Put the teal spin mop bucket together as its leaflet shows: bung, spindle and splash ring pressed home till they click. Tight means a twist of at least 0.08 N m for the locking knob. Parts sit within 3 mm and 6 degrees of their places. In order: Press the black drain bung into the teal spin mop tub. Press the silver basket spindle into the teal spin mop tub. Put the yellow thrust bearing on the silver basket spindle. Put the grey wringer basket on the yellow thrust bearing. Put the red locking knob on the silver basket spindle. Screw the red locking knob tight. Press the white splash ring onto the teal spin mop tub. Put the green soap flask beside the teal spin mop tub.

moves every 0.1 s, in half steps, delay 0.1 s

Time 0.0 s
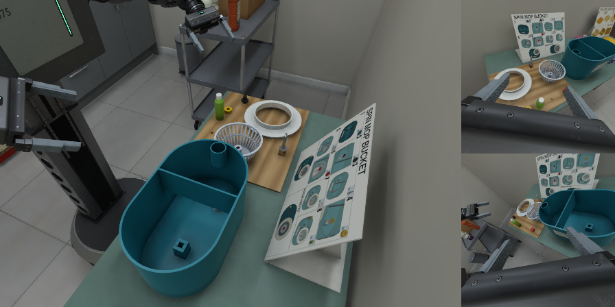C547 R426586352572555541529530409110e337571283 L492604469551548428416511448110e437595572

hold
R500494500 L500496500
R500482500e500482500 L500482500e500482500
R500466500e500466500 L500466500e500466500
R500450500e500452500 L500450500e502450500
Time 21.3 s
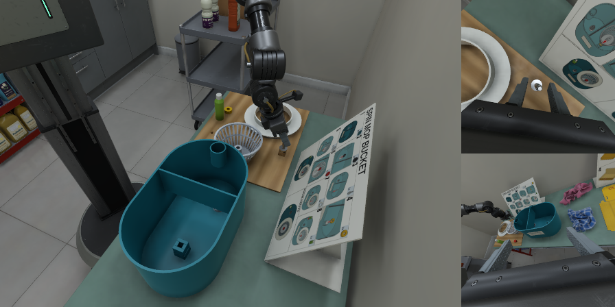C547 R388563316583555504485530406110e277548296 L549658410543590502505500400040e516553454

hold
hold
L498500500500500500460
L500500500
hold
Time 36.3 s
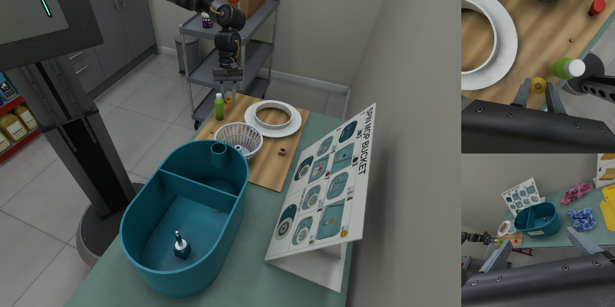C547 R388563316583555504485530406110e276548296 L500660468501594466400500498030e459584535

hold
L500500500
L500496500
L500478500e510476508
L500454498e517452517
L500428494500500500500e529426521
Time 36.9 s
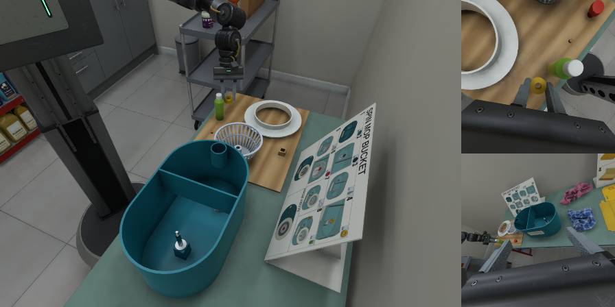C547 R388563316583555504485530406110e276548296 L500658468501594466400500498030e460582535

L501414484500498500500e537414517
L497414458500496500500e556414500
L499420428500494500500e575428479
L499434402500494500500e596432457
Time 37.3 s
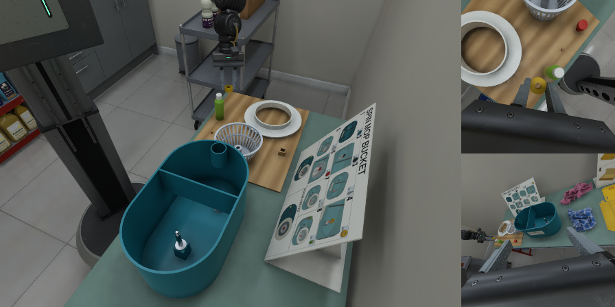C547 R388562316583555504485530406110e276548296 L500643465502594466400500496030e467567538

L498448392500494502500e610422436
L496458384500494500500e619414414
L492466382498494500500e614420396
L488472380498494500500
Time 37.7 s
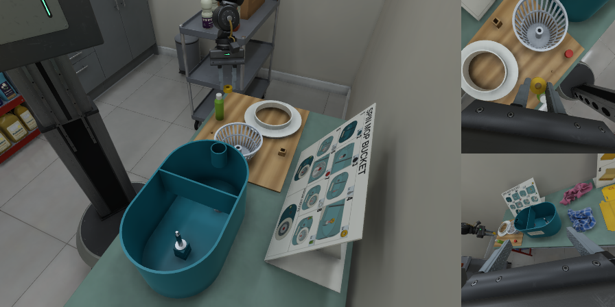C547 R388562316583555504485530406110e276548296 L500632445503594467400500492030e488551526

L486474379498492502500
L486476379498492500500
L486480379500494500500
L484484381500494500500
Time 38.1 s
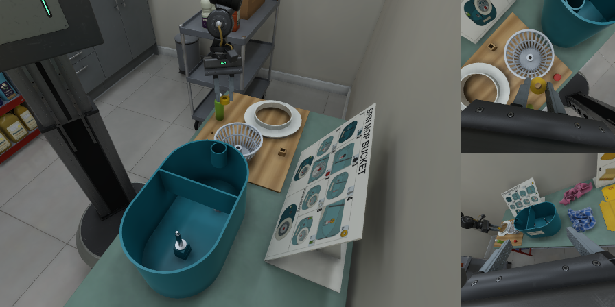C547 R388563316583555504485530406110e276548296 L496626418505594466401500486030e510539493

L482484379500494500500
L478486381498492500500
L476486379498494500500
L474488383500494500500
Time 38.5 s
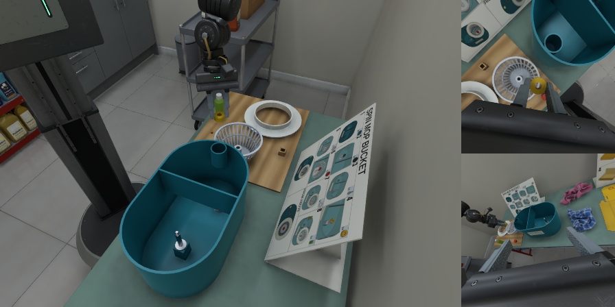C547 R388563316583555504485530406110e276548296 L493624394506594467402500482030e516533463

L474488381500494500500
L472490383500492500500e481480361
L470490383498492500500e472480371
L466490383498494498500
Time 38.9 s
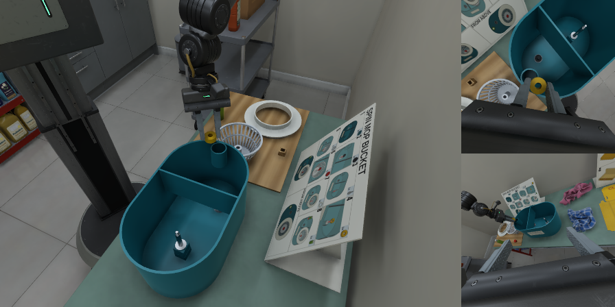C547 R388563316583555504485530406110e276548296 L488622374507594468402500478030e514531442

L464490383498494498500
L462496385500494500500
L462502385500494500500
L462514389500494500500
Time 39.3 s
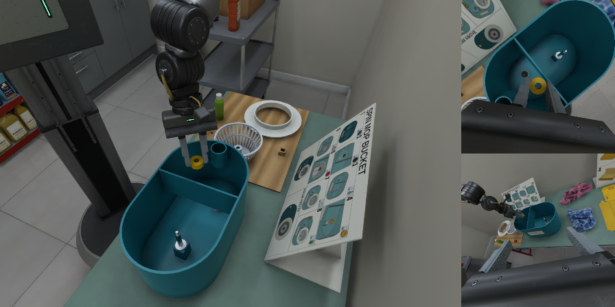C547 R388563316583555504485530406110e277548296 L481620350509594468404500473030e506529418

L460526391498494500500
L463544403498492500500
L469556419
L480558449498496498500e456538446
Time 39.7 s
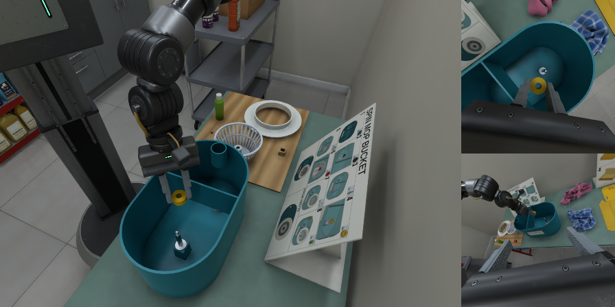C547 R387563316583555504485530406110e277548296 L472627327510594468405500468030e491537395

L491552476498496498500e475532469
L498532494
hold
L502500502500500500500
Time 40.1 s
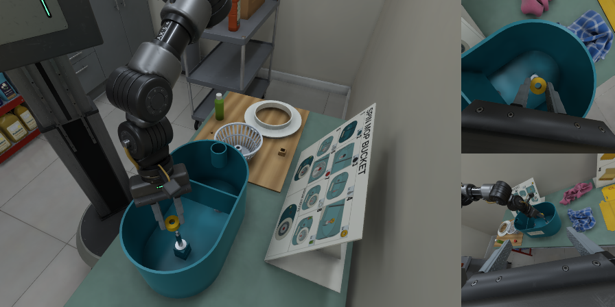C547 R388563316583555504485530406110e276548296 L470635321512594468406500467030e488541391

hold
hold
L504516500
L506534500
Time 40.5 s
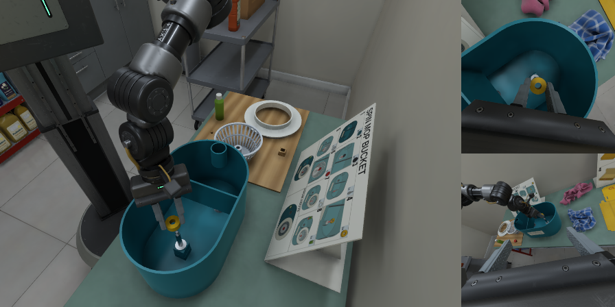C547 R387563316583555504485530406110e276548296 L470635321511594468406500467030e488542391

L506540500
L502534500
L500528500
L498528500
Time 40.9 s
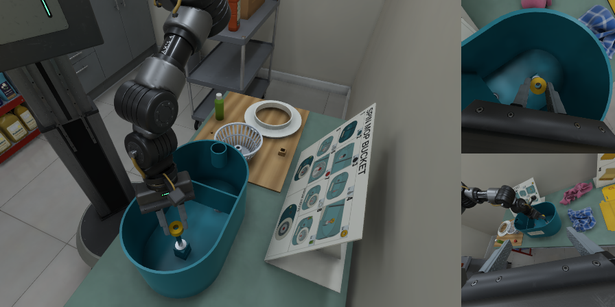C547 R388563316583555504485530406110e276548296 L471642321511594468406500466030e487546391

L500530500
L500534500
L500542500
L500548502
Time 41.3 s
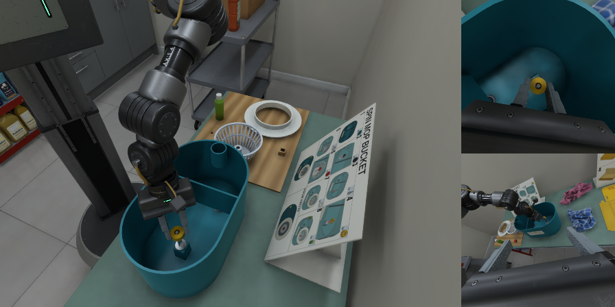C547 R387563316583555504485530406110e276548296 L471649321511594468406500467030e486552390

L500548502
L500544500
L500534502
L500524500
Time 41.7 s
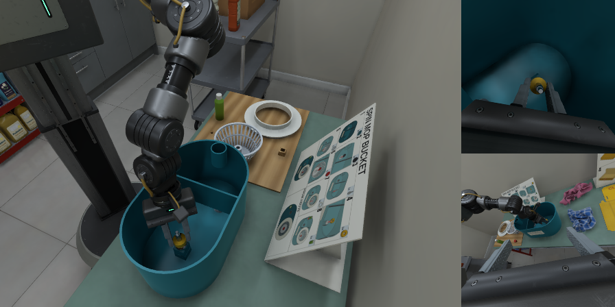C547 R388563316583555504485530406110e276548296 L471657321511594468406500467030e484557390

hold
hold
L500504502
hold
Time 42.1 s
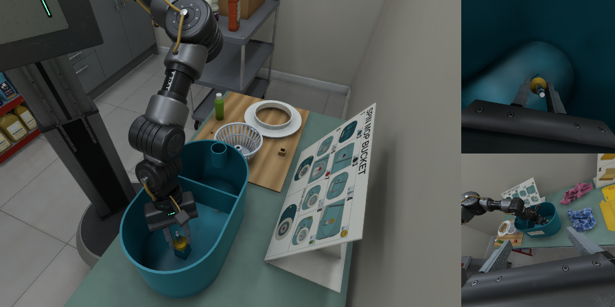C547 R387563316583555504485530406110e276548296 L471660321512594468406500466030e484559390

hold
L500504502500500500518
hold
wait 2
L500498498
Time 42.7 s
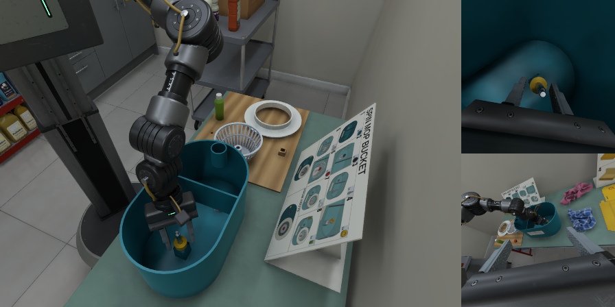C547 R388563316583555504485530406110e276548296 L471661322512594468406500466048e484560390

hold
L500486500
L500468500
L502440502500496500500
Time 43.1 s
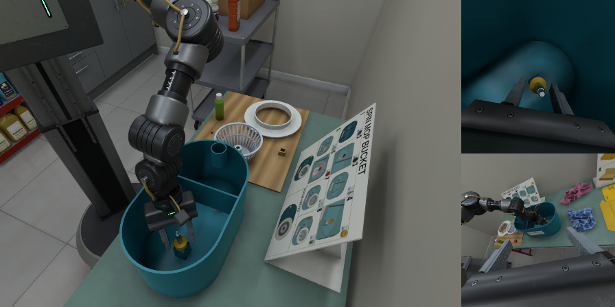C547 R387563316583555504485530406110e276548296 L471659321512594468406500467048e484559390

L504416506502490500500
L508398514502486500500e522426511
L511390524500484500500e525418517
L519394539500482500503
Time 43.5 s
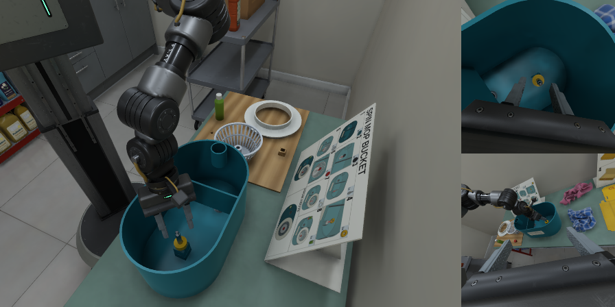C547 R388562316583555504485530406110e276548296 L472642323514594469408500460048e487549391

L526406557502482500500
L535420575502482502500
L541436589502482502500
L545454600502480500500
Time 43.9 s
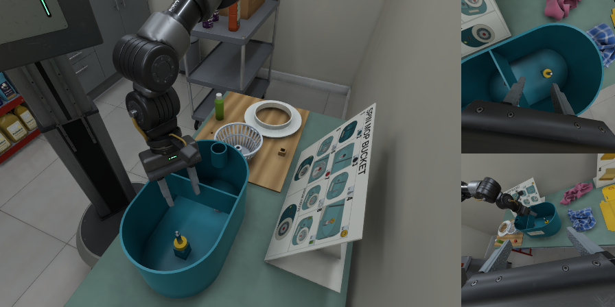C547 R387563316583555504485530406110e276548296 L477625335517594471414500450051e495535399

L544468604502482500500
L546480608502482500500e545474586
L548486610502482500500
L548496612502480500500
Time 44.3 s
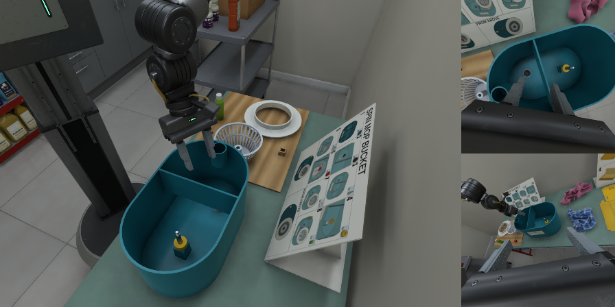C547 R388563316583555504485530406110e276548296 L486618355520594473420500439051e505529415

L548502610502480502500
L546510610502482502500
L548516610500482500500
L544528606500482500500
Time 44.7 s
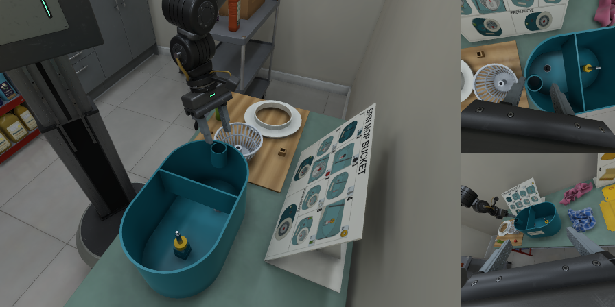C547 R388562316583555504485530406110e276548296 L495619376523594476429500430051e512529434

L542540602502482500500e517526597
L541554595502482500500e511534588
L537566587502482500500e505542582
L531578575500482500500e504550568
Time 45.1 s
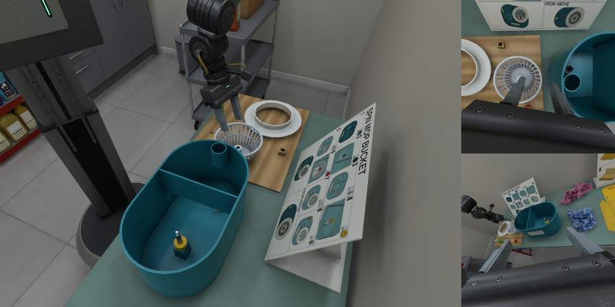C547 R388562316583555504485530406110e276548296 L504627396526595480438500421051e516534453

L524586559500484500500e498550546
L517580539500486500500
L509562520500490500500
L502542508500492500500
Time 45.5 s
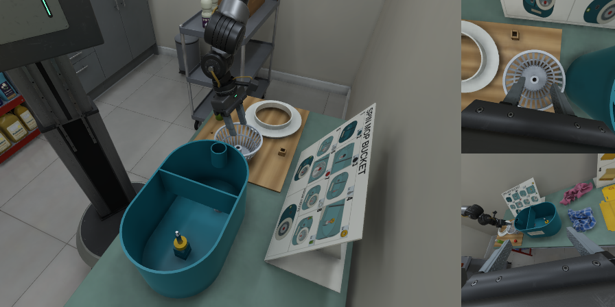C547 R388562316583555504485530406110e276548296 L509643407527595483447500415051e516544463

hold
hold
hold
hold
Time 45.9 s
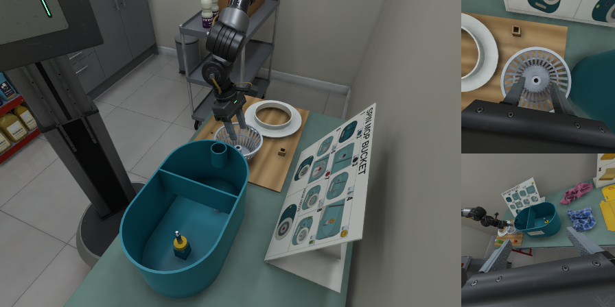C547 R388563316583555504485530406110e276548296 L509647407528595484449500414051e516547463

L502518500
L504538500
L502560500
L500570500
L500572500
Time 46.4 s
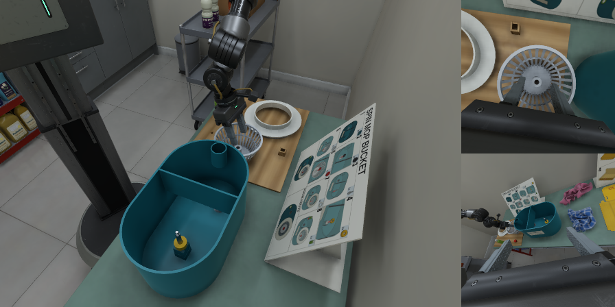C547 R388563316583555504485530406110e276548296 L509653407528595484449500414051e516551462

L500564502e496532486
L500548500e496524488
L500532502
L500516500
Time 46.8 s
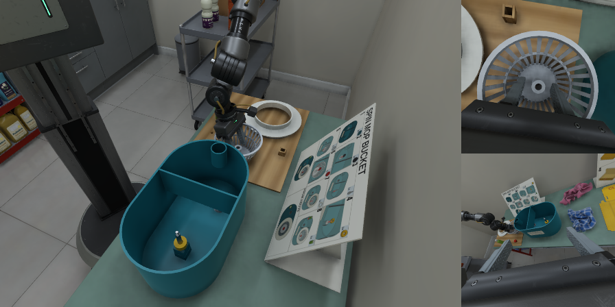C547 R388562316583555504485530406110e276548296 L509667407528595484449500414051e515559459

hold
hold
L500498500500500500460
L500498500500500500460
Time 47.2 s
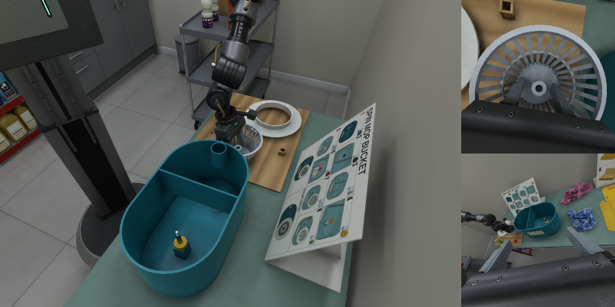C547 R388563316583555504485530406110e276548296 L509668407528595484449500414051e515559459

L500500500500500500460
L498500500500500500460
L498500500500500500472
hold
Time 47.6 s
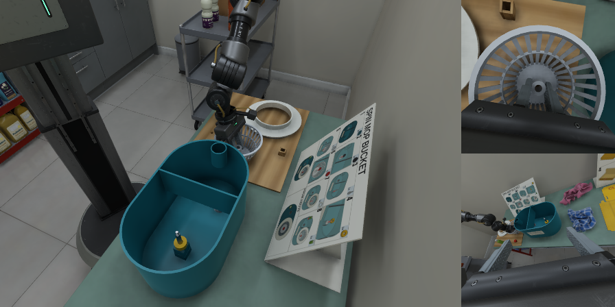C547 R388563316583555504485530406110e276548296 L509668407528595484449500414025e515559459

L500498500
L500486500
L500472500
L500460500
L500456500
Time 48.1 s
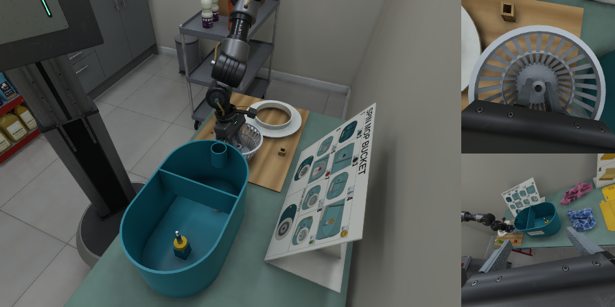C547 R388563316583555504485530406110e276548296 L509665407528595484449500414025e515557460

L500454500
L500458500
L500472500
hold
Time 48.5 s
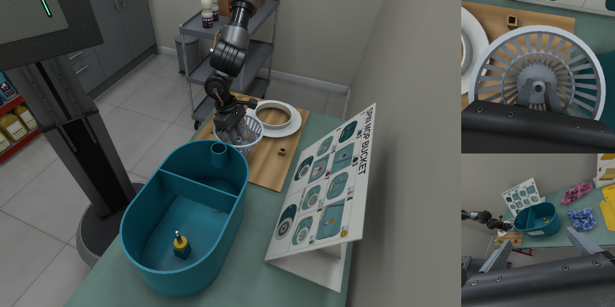C547 R388563316583555504485530406110e276548296 L509657407528595484449500414025e516553462

hold
hold
L500478500500504500500
L500452498500508500500
